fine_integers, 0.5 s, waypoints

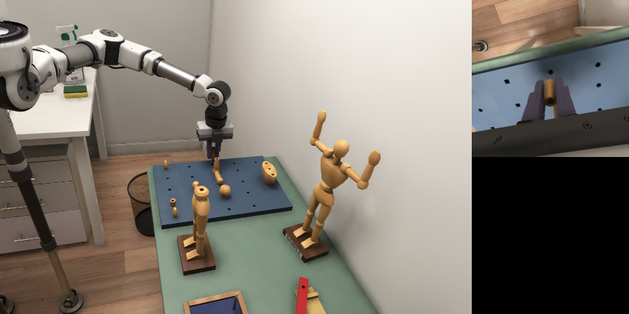R 708 203 825, 0 0 -100, 99 16 0, 15. Base. Camera 600 -674 1457, 17 80 -58, 99 -13 11
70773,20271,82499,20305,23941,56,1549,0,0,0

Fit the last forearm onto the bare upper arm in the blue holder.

68385,12056,88325,20319,23938,42,48,0,-1,0
